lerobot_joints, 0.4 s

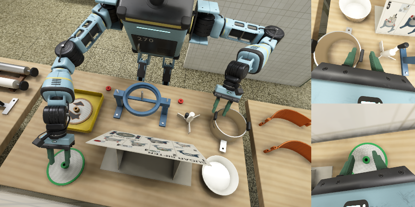R joints 106 24 -78 43 -115 45 18, 818 -271 79, 68 8 -73, 12 -99 1, 53. L joints 125 89 -100 131 -114 57 39, 475 385 135, 60 -10 -79, -16 -99 0, 40. Torso joints 398. Base. Camera 897 104 803, -52 -4 -85, -17 98 6
{"right_j1.pos": 105.9, "right_j2.pos": 23.7, "right_j3.pos": -78.0, "right_j4.pos": 43.5, "right_j5.pos": -114.8, "right_j6.pos": 45.0, "right_j7.pos": 17.6, "right_grip.pos": 48, "left_j1.pos": 125.3, "left_j2.pos": 89.4, "left_j3.pos": -99.6, "left_j4.pos": 130.7, "left_j5.pos": -113.9, "left_j6.pos": 57.5, "left_j7.pos": 38.9, "left_grip.pos": 36, "t1.pos": 397.5, "forward.pos": 0.0, "left.pos": 0.0, "turn_left.pos": 0.0}

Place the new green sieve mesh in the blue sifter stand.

{"right_j1.pos": 102.9, "right_j2.pos": 21.2, "right_j3.pos": -77.6, "right_j4.pos": 37.8, "right_j5.pos": -113.8, "right_j6.pos": 40.9, "right_j7.pos": 14.2, "right_grip.pos": 48, "left_j1.pos": 125.3, "left_j2.pos": 89.4, "left_j3.pos": -99.6, "left_j4.pos": 130.7, "left_j5.pos": -113.9, "left_j6.pos": 57.5, "left_j7.pos": 38.9, "left_grip.pos": 36, "t1.pos": 397.5, "forward.pos": -0.1, "left.pos": -0.1, "turn_left.pos": 0.0}
